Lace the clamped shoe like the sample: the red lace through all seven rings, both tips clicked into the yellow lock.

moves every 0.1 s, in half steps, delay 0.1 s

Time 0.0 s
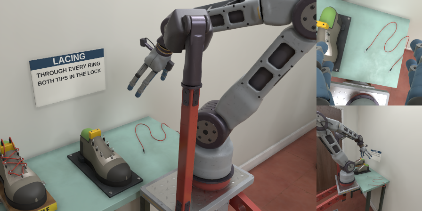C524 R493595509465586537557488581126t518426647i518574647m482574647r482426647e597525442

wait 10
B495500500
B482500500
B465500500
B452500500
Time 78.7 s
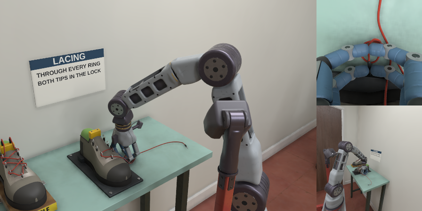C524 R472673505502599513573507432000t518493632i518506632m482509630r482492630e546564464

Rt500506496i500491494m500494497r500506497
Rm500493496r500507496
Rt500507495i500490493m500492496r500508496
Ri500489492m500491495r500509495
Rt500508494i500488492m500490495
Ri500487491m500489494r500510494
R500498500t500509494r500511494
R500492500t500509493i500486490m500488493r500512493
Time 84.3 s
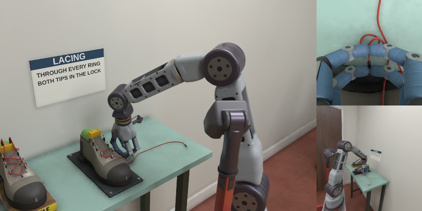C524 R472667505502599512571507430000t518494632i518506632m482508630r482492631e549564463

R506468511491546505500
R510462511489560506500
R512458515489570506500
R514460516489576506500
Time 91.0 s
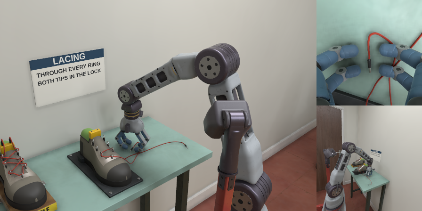C524 R478671523501600504594501466029t518478631i518522631m482523631r482478631e546566472

R501464502489462504500
R501470502491442503500
R503484501494426502500
R501492502498416501500
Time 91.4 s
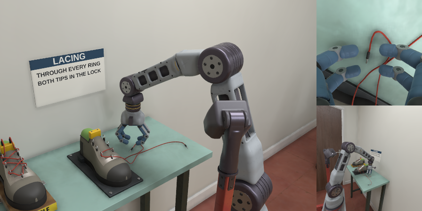C524 R478665523498600498600502502029t518478631i518522631m482523631r482478631e548565472

R501498502501412502500
R501500502501412502500
R502500499501412502500
R500500500501412502500
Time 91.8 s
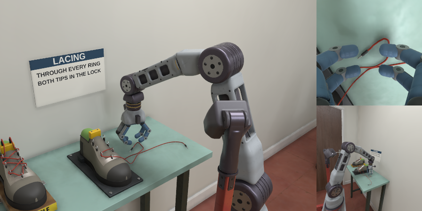C524 R478665524498600498580503560029t518478631i518522631m482523631r482478631e548565472

R502500499501410502500
R501500502503410501500
R501500502503412501500
R500500500501412502500
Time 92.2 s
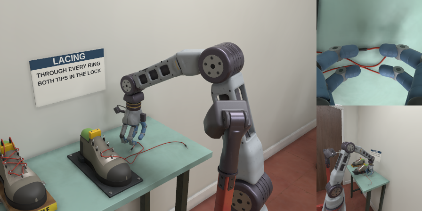C524 R478665524498600498530502595029t518478631i518522631m482523631r482478631e548565472

R500500500500412500500
R500500500500410500500
R500500500501410502500
R502500499501412502500
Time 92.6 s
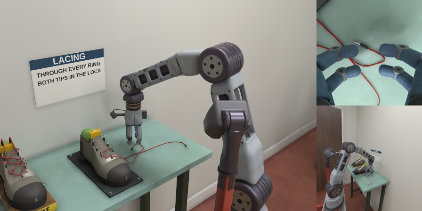C524 R478665524499600498468502595029t518478631i518522631m482523631r482478631e548565472

R500500500501412502500
R500500500501410502500
R500500500501410502500
R500500500501412502500
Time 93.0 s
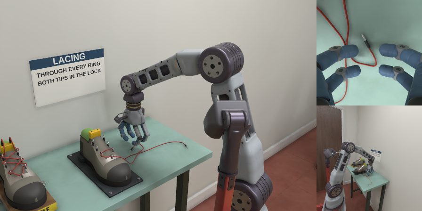C524 R478665524498600498418500558029t518478631i518522631m482523631r482478631e548565472

R500500500501412502500
R500500500501412502500
R500500500503410501500
R500500500503410501500
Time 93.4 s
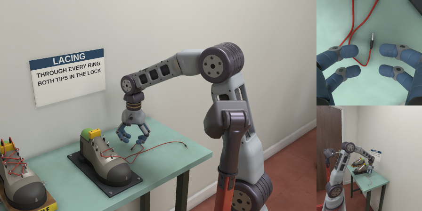C524 R478665524498600498400498499029t518478631i518522631m482523631r482478631e548565472

R500500500501412502500
R500500500500412500500
R500500500500412500500
R500500500501410502500
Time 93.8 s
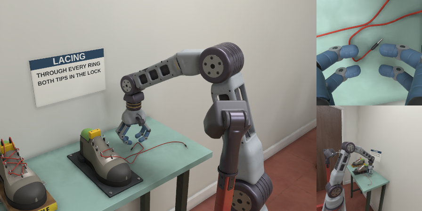C524 R478665523499600498419498441029t518478631i518522631m482523631r482478631e548565472

R500500500501410502500
R500502500503412501500
R500502500503412501500
R500504500501410502500
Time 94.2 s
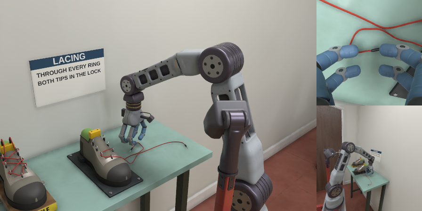C524 R478665524499600498469498405029t518478631i518522631m482523631r482478631e548565472

R500506500500410500500
R501510502502412499500
R501512502502416499500
R501512502502426499500
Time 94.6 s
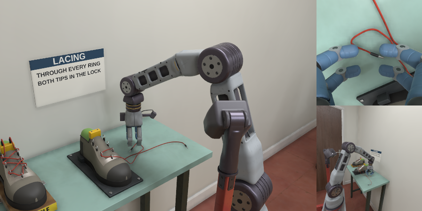C524 R479667524499600499530499405029t518478631i518522631m482523631r482478631e548566473

R502512499502438499500
R502510499502456499500
R502506499500472500500
R500504500500486500500
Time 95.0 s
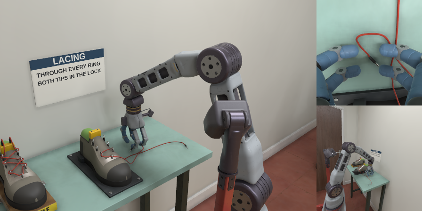C524 R479669524500600500560500420029t518478631i518522631m482523631r482478631e547566473

hold
hold
hold
R502504506506492494500
R505512509511482488500
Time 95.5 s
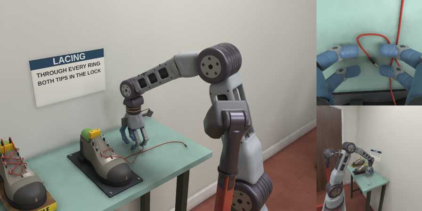C524 R479669524500600500562500421029t518478631i518522631m482523631r482478631e547566473

R505516509512478487500
R505518509509482490500
R502516506506490494500
R501514502
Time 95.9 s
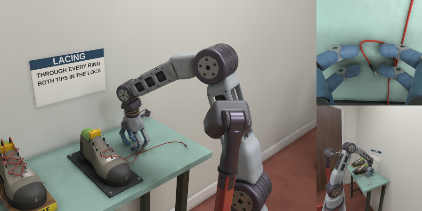C524 R480673526508599508572500430029t518478631i518522631m482523631r482478631e544567473

R502508499
hold
Rm500500501
R500504500m500500501
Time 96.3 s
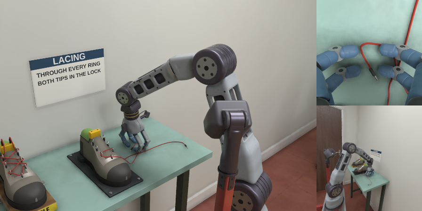C524 R480674526508599509572500431028t518478631i518522631m482522630r482478630e544567473

Rt500502500i500498500m500499501r500501501
Rt500505500i500495500m500496501r500504501
Ri500495500r500504501
Rt500504500i500495500m500496501r500504501
Ri500495499m500495500r500504500
Rt500502500i500495500r500505501
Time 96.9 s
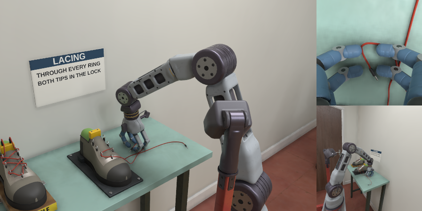C524 R480674526508599508572500431018t518483631i518517631m482518630r482483630e544567473

Rt500503500i500495500m500496501
Rt500503500i500495500m500496501r500504501
Rt500504500i500495500m500496501r500504501
Rt500504500i500495500m500496501r500504501
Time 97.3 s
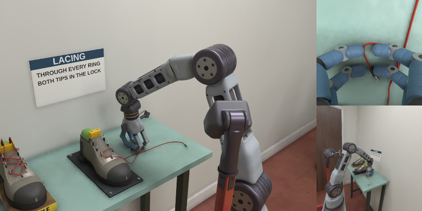C524 R480674526508599509572500431009t518486631i518511631m482512630r482488630e544567474

Rt500504500i500495500m500496501r500504501
Rt500504500i500495500m500496501r500504501
Rt500504500i500495500m500500501r500500501
Rt500504500i500495500m500501500r500499500
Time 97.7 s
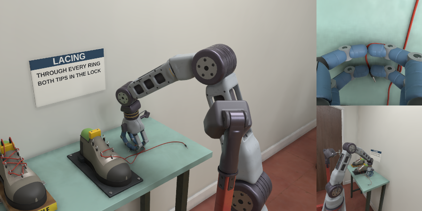C524 R480673526508599509572500431000t518491631i518505631m482509631r482492631e544567473

Rt500505500
Rt500506499i500496499
Rt500502498i500497498m500500501r500500501
Rt500505496i500491494m500494498r500506498
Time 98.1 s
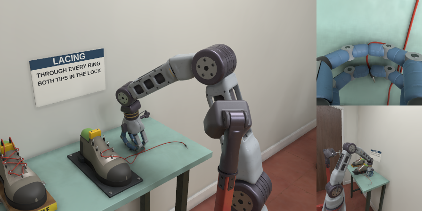C524 R480674526508599509572500431000t518493633i518505633m482509630r482491630e544567474

hold
hold
Rt500506496
Ri500490494m500494497r500506497
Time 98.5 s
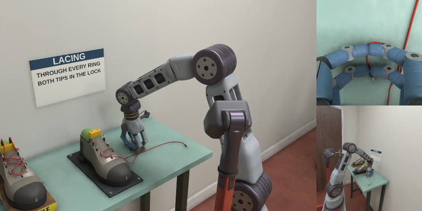C524 R480674526508599509572500431000t518493632i518505633m482508630r482492630e544567474

Rt500507495i500489493m500493496r500507496
Ri500488493m500492496r500508496
Ri500487492m500491496
R500502500t500508494i500487491m500491495r500509495
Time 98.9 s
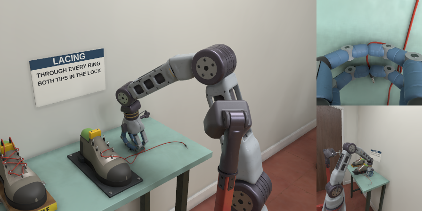C524 R480674526508599509572500431000t518493632i518504633m482508630r482492630e544567474

R500496500t500509493i500486490m500490494r500510494
R500490500t500510493i500485490m500489494r500511494
R500482500i500485489m500488493
R500478500t500511492i500484488r500512493
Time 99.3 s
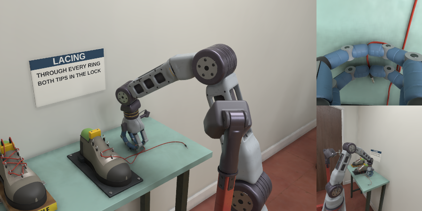C524 R480672526509599509572500431000t518493632i518504633m482508630r482492630e544567473

R500478500i500483488m500487492r500513492
R500480500t500512491i500482487m500486491r500514491
R500488500i500481486
Rt500513490m500485490r500515490
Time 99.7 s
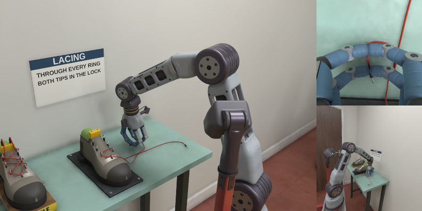C524 R480668526508599509572500431000t518493632i518504633m482508630r482493630e546566472

Ri500480485m500484490r500516490
Rt500514490i500479484m500483489r500517489
R501500502500502500500t500514489
R498500501500510500500t500515489i500478483m500482488r500518488
R498502501499522503500t500515488i500477482m500481487r500519487
R496504499497536503500t500516488i500477481r500519486
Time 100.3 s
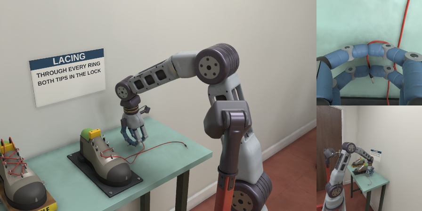C524 R480668526509599508567500426000t518493632i518504632m482508630r482493630e545566473

R494504500497550503500t500516487i500476480m500480485r500520485
R492506501497562503500m500479485
R492506501498568505500
R492506501498564505500
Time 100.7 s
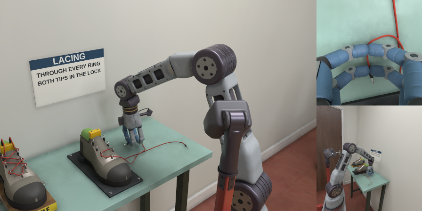C524 R478669526508600502532499405000t518493632i518504632m482508630r482493630e543567475

R494506500497556503500
R494510500497542503500
R492514501499528503500
R491518499501514502500
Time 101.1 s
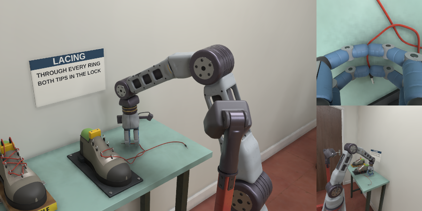C524 R477671526506600498501498400000t518493632i518504632m482508630r482493630e542568476

R491518499
hold
hold
hold
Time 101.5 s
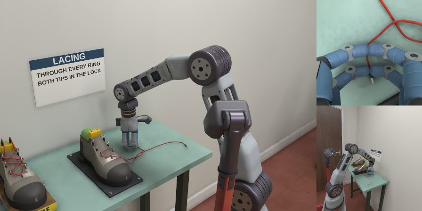C524 R476673526505600498499499400000t518493632i518504632m482508630r482493630e541569477

Rt500515488i500477481m500481486r500519486
Rt500507493i500488489m500490493r500510493
Rt500495498i500505496m500503498r500497498
Rt500489499i500513498m500510501r500490501
Rt500488500i500515499m500511501r500488501
Rt500493501i500511502r500491502
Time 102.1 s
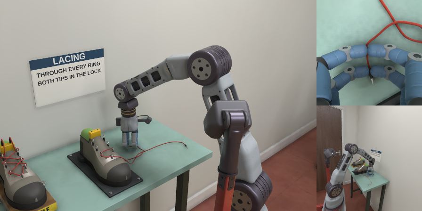C524 R476673526505600499499499400010t518486631i518511629m482513629r482488629e541569477

Rt500498500i500504501m500503501r500496501
hold
Rt500501500
Rr500501500
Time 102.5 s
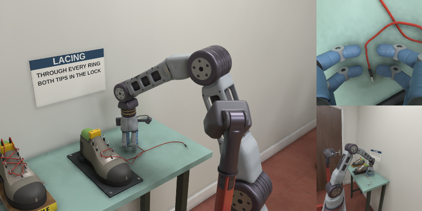C524 R476673526505600499499499400021t518481631i518518631m482518631r482481631e541569477

R500498500
R498490501498496501500
R494482502499488503500
R490484501502476506500
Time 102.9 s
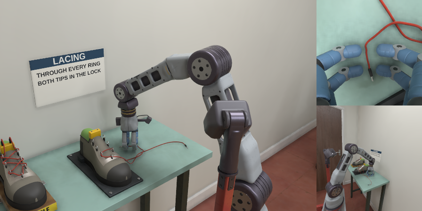C524 R475672526505600498501498400020t518482631i518518631m482518631r482482631e541569477

R485488501503470508500
R487494500502474506500
R490496501499482504500
R496498501501490502500
